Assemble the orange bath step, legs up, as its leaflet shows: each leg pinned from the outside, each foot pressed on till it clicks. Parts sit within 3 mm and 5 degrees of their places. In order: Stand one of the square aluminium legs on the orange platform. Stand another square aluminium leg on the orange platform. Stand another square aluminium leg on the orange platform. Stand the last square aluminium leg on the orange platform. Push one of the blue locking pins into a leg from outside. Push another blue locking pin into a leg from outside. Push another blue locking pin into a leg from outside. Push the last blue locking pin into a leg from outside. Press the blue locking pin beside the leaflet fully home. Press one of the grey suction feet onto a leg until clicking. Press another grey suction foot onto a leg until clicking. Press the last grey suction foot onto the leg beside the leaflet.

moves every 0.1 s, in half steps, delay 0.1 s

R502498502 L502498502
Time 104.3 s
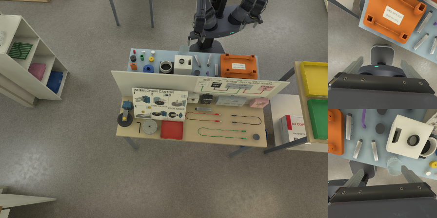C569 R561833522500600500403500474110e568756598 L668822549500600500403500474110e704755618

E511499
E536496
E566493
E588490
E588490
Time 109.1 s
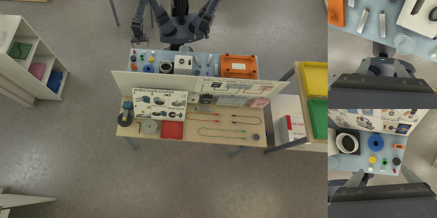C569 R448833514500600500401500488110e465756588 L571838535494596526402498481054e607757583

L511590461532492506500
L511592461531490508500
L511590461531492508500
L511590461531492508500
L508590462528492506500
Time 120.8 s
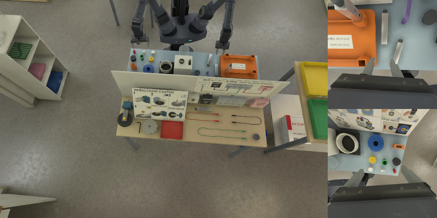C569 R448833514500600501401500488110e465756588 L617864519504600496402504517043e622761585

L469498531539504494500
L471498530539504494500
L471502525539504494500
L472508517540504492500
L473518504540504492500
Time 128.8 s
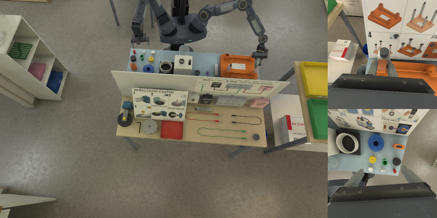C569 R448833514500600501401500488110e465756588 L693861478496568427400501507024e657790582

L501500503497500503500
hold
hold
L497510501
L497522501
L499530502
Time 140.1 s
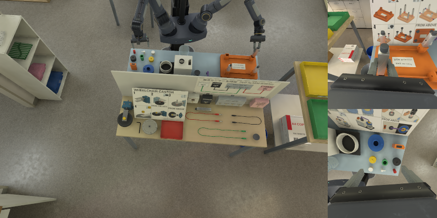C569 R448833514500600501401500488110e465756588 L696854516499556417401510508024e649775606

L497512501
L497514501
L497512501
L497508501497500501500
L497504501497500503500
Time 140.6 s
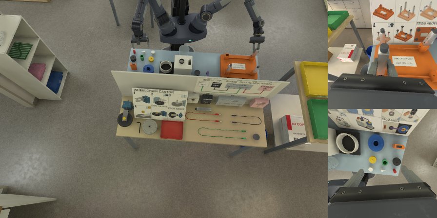C569 R448833514500600501401500488110e465756588 L695857516498555417401510508024e651776606

L501508503494500509500
L502514505491500512500
L506514507489500513500
L506510507489502513500
hold
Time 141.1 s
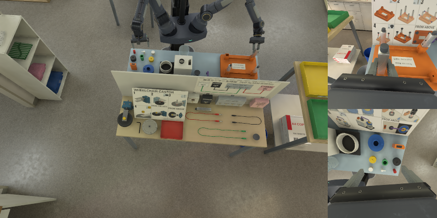C569 R448833514500600501401500488110e465756588 L697861517493548413400500509024e656781608

L501500503497500503500
hold
hold
L499510502
L499522502
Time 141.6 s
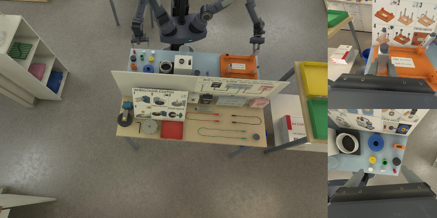C569 R448833514500600501401500488110e465756588 L697862517493547412400500508024e657782608

L499530502
L497530501
L497528501
L497524501
L499514502
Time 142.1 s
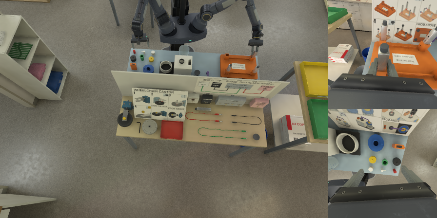C569 R448833514500600501401500488110e465756588 L697869517493547412400500508024e660787608

hold
hold
L500500500500500500519
hold
hold
hold
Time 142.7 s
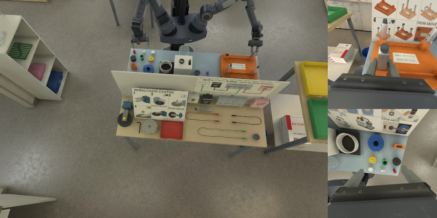C569 R448833514500600501401500488110e465756588 L697870517493547412400500508043e661788608

hold
hold
R512498503 L499486514
R535494503 L500464532
R561490504 L503438546502500501500
R580486503 L504416551504500500500
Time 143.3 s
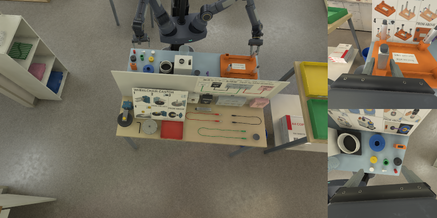C569 R455832514500600500401500488110e465756590 L697863523493547412400500508043e657782610

R591486503 L501404548506498500500
R597486504 L501394548506498500500
R595486505 L500394545508500501500
R597486504 L500394543509500499500
R595486503 L483400538513498499500
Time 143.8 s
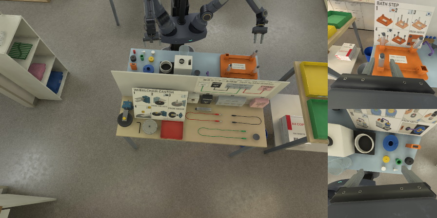C569 R480828515499600500401499488110e465756590 L698837534494553416400499507043e640767612

R593486504 L457410533519496501500
R576488504 L429436517525496501500
R559492504 L405468501530496501500
R538494502499500497500 L391490492532496500500
L387500488534496500500
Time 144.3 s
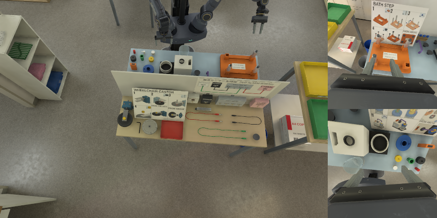C569 R499826515500600500401500488110e469755587 L679824537497572430400498502043e616755614

L387502488532496500500e425482509
R499500502 L385504487532496500500e429486506
L387504488534494500500e438492504
L388502489533494502500e451496504
L388502489533494502500e460496499
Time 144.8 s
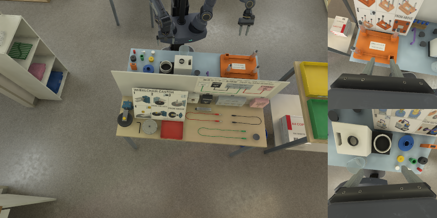C569 R499826515500600500401500488110e469755587 L652825534499588452400498497043e598752616

L388502490532494502500e468496494
L386502490534494500500e475498488
L388502490534496500500e481500477
L390500489532496502500e481500467
R499498502 L388498489532494502500e466500455
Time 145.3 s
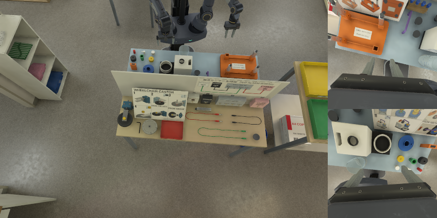C569 R499826515500600500401500488110e469755587 L623826530501598480400499492043e591751611

L400498491527494502500e455502450
L419500492523496502500
L448500497514498501500
L478500500506500502500
hold
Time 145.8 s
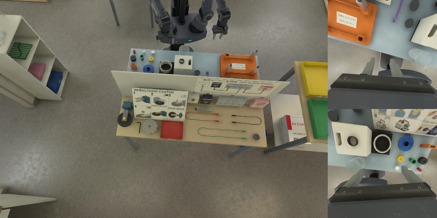C569 R499826515500600500401500488110e469755587 L603826528501600500401501488043e582752602

hold
hold
hold
hold
R500498504
hold
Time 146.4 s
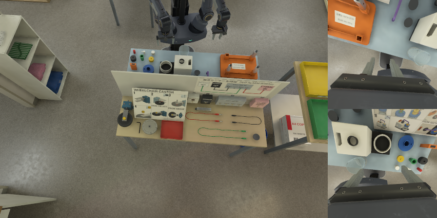C569 R499826516500600500401500488110e468755587 L603826528500600500401500488043e582752602

hold
hold
B499498500
B497494499
B494488499
B490481498
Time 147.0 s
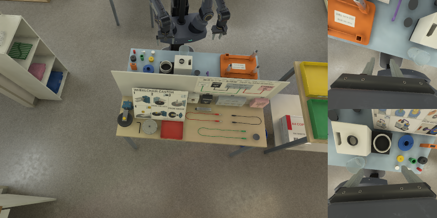C569 R497826516500600500401500488110e466755588 L602826528500600500401500488043e580752603

B487475497
B484468496
R497498501 B481463496
B478458496
B475453495
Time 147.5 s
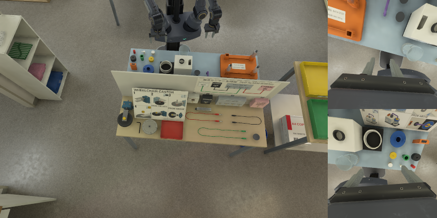C569 R480826523500600500401500489110e447755596 L584826534500600500401500490043e561752609

B473448495
B471444495
B470441494
B468438493
L499498502 B467436493
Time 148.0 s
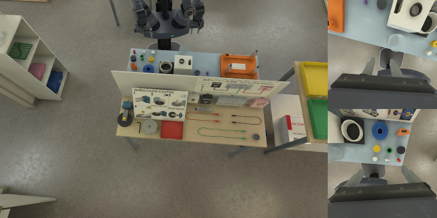C569 R447826536500600500400500492110e416755610 L552826544500600500400500492043e530752620

B466434493
B465434493
B464432493
B466435493
B466434493
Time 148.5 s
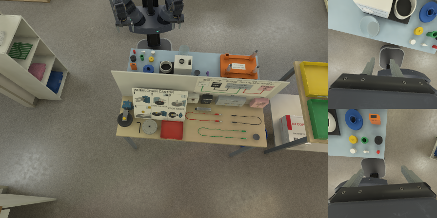C569 R409826552500600500400500494110e379755627 L514826558500600500400500494043e493752635

B468437493
B468438494
B470442494
B471446494
B474451495
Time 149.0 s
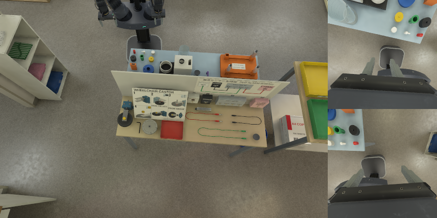C569 R373826568501600500400500496110e346755643 L478826572500600500400500496043e461752648

B477455496
B479459496
B482465496
B485471497
B489478498
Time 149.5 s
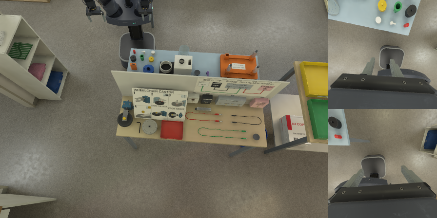C569 R348826580501600500400501498110e325755654 L453826582500600500400500498043e440752657

B492485498
B495491499
B499496500
B504497500
B510494498
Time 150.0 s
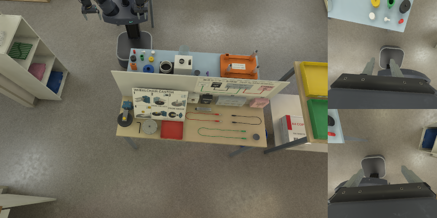C569 R344826582500600500400500498110e321755656 L449826583500600500400500498043e435752659

B516488498
B522483498
B527480497
B533476496
B538472495
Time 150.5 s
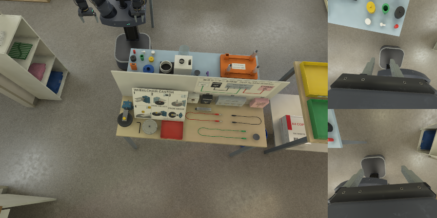C569 R334826570500600500400500499110e312755644 L439826571500600500400500499043e426752646

B542469495
B547465495
B550463495
B553460494
B555459493
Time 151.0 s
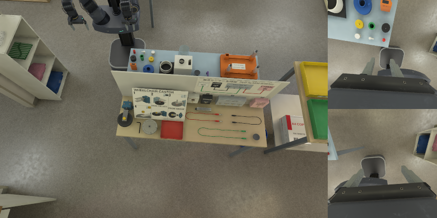C569 R314826546500600500400500501110e293755621 L419826545500600500400500501043e408752621

B559456493
B560455493
B560455493
B561454493
B561455493
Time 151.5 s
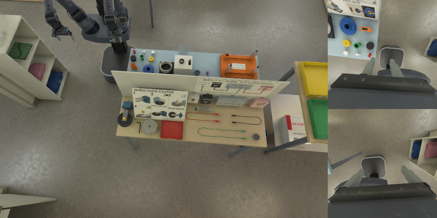C569 R287826517500600500400500504110e268755592 L392826513500600500400500504043e383752589

B559456493
B558457493
B555459494
B552461494
B550462494
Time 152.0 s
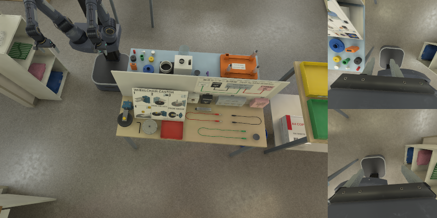C569 R264826492500600500400500506110e245755566 L369826486500600500400500506043e359752560

B546466495
B542469496
B537473496
B531476496
B526481497
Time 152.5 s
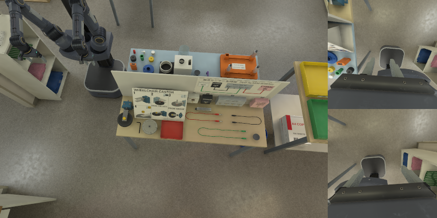C569 R243826471500600500400500508110e227755547 L348826462500600500400500508043e342752539

B520485498
B515489498
B509493499
hold
B506499501
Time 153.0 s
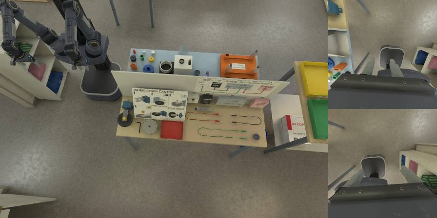C569 R237826465500600500400500508110e222755541 L342826456500600500400500508043e336752533

B513499503
B522498504
B531498506
B539497508
B546497509
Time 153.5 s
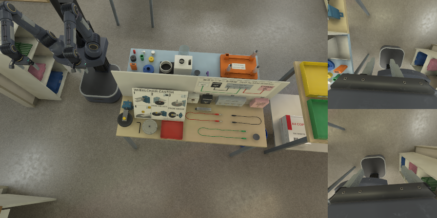C569 R237826454500600500400500507110e220755527 L342826446500600500400500507043e334752520

B553496511
B559496512
B563495513
B568495513
B570495514
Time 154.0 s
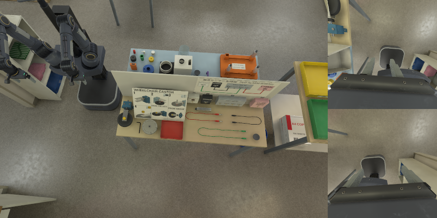C569 R237826421500600500400500503110e217755493 L342826418500600500400500503043e332752491

B572494515
B573494515
B572495514
B571495514
B569495514
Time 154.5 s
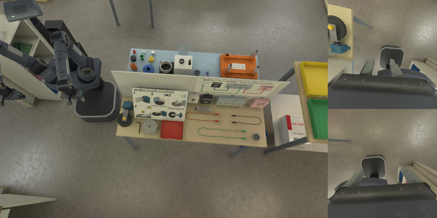C569 R239826377500600500400500497110e215755451 L344826380500600500400500497043e330752456

B567495514
B560495512
B554496511
B549496510
B541497508
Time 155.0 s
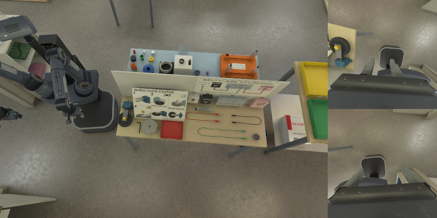C569 R242826344500600500400500493110e215755417 L347826352500600500400500493043e330752427

B534497506
B525498505
B516499504
B508499502
B503499503
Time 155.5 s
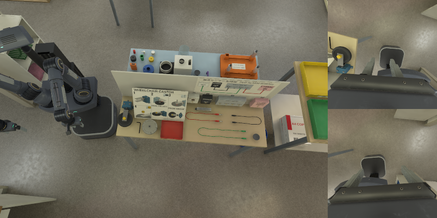C569 R244826332500600500400500491110e215755404 L349826341500600500400500491043e330752416

B503497508
B506494515
B509491522
B512488529
B515485536
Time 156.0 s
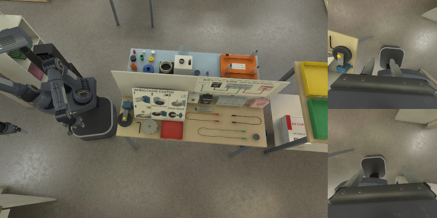C569 R247826326500600500401500486110e214755395 L351826341500600500401500486043e328752414

B517483543
B519481549
B522479554
B525477560
B527475565
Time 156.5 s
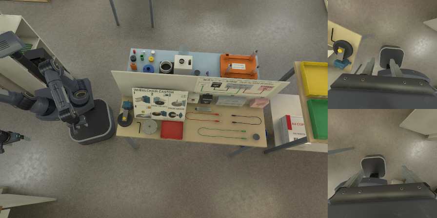C569 R257826310500600500405500469110e214755371 L357826342500600500405500469043e322752410

B530473571
B531472575
B533471578
B534469582
B536468584
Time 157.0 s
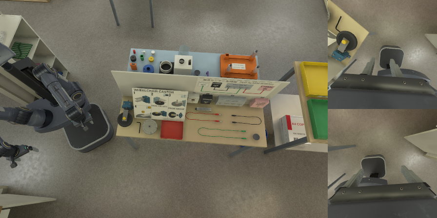C569 R279826288500600500416500445110e222755335 L367826346500600500416500445043e315752401

B536468585
B536468587
B537467590
B537467588
B537467586
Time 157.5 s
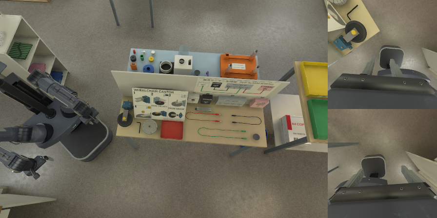C569 R311826271500600500437500422110e242755298 L377826353500600500437500422043e310752390

B537467588
B537467587
B535469584
B534470580
B532471577
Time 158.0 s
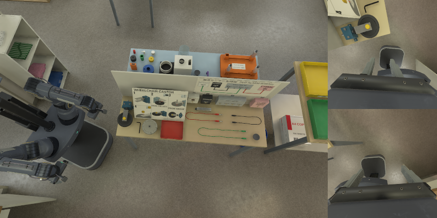C569 R347826265500600500465500406110e273755269 L384826363500600500465500406043e309752378

B530472573
B529474570
B528475566
B525477559
B523478555
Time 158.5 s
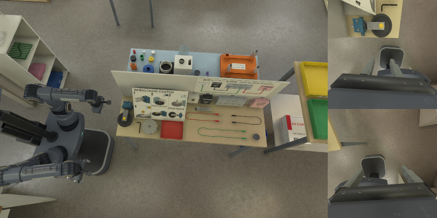C569 R379826269500600500492500400110e303755254 L388826374500600500492500400043e311752368

B519481548
B517484543
B515486537
B512488529
B509491523
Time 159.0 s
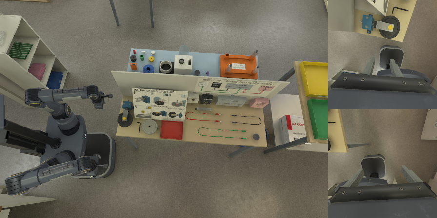C569 R395826275500600500506500400110e322755248 L388826380500600500506500400043e313752363

B506494516
B503497508
hold
hold
hold
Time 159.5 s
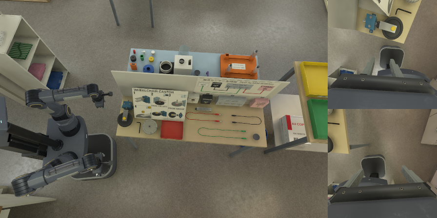C569 R398826276500600500509500400110e326755247 L388826381500600500509500400043e314752362

hold
hold
B501496503
B504488508
B507478513
B510469518
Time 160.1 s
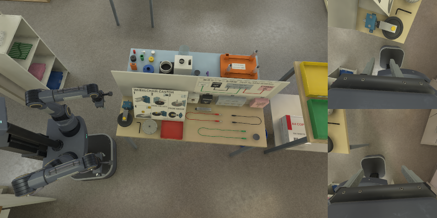C569 R400826275500600500511500401110e329755244 L388826380500600500511500401043e315752358

B513461523
B515454528
B517448531
B519443535
B521439537
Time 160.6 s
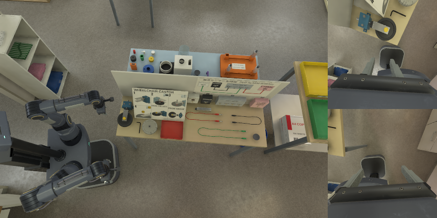C569 R414826263500600500520500402110e348755224 L393826366500600500520500402043e322752336

B523435540
B524432541
B524431542
B524431542
B523433541
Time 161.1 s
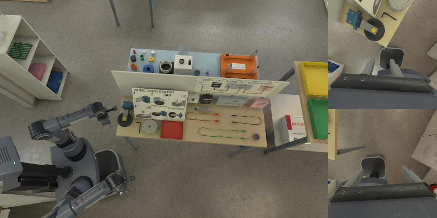C569 R440826247500600500536500407110e378755200 L402826345500600500536500407043e336752307

B522436539
B520440536
B519444534
B517452530
B514459525
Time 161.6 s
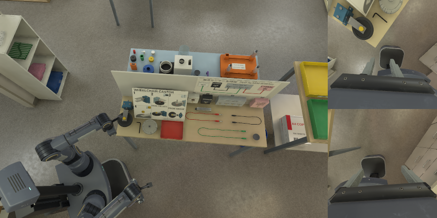C569 R461826237500600501547501412110e407755183 L412826330500600500547500412043e351752283

B511466521
B508474516
B505484510
B502492504
B502497501
